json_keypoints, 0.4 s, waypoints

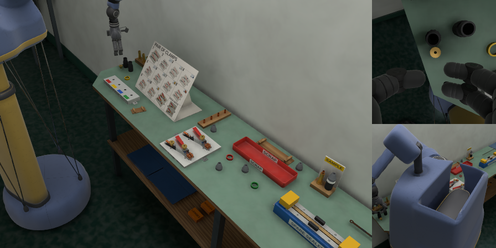R 628 -186 113, 0 0 -100, -64 -77 0, 23, tips 0 -23 159, 15 22 160, -15 22 160. Base. Camera -876 -1595 1163, 67 40 -63, 52 -85 2
{"arm": {"points": [628.6, -185.0, 233.4, 642.1, -169.1, 113.3, 614.6, -202.0, 113.5], "thumb": [0.0, -23.4, 158.7], "index": [15.2, 22.2, 160.1], "middle": [-15.2, 21.9, 159.8]}, "base": [0.0, 0.0, 0.000]}

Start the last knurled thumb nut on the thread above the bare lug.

{"arm": {"points": [636.2, -195.3, 137.5, 649.9, -178.9, 17.4, 622.5, -211.9, 17.5], "thumb": [0.0, -23.3, 158.8], "index": [15.2, 22.2, 160.5], "middle": [-15.2, 22.0, 159.8]}}
